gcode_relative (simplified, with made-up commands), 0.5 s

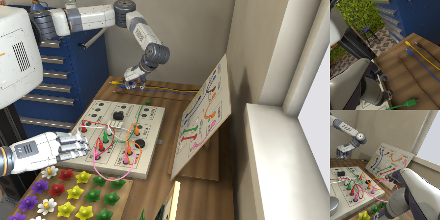R 463 -207 187, 4 56 -83, 67 60 44, 96, tips 15 -12 123, 21 106 124, 4 106 125, -13 107 122, -28 104 102. L 434 287 91, -2 15 -99, 99 11 0, 13, tips 15 -27 125, 15 -67 126, 6 -43 74, -10 -40 66, -21 -39 59. Base. Camera 850 -546 661, -26 76 -60, 94 34 2

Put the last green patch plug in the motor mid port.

T2 G91 G1 X30.2 Y15.2 Z-8.0 A8.6 B0.8 C-2.7 S13.3
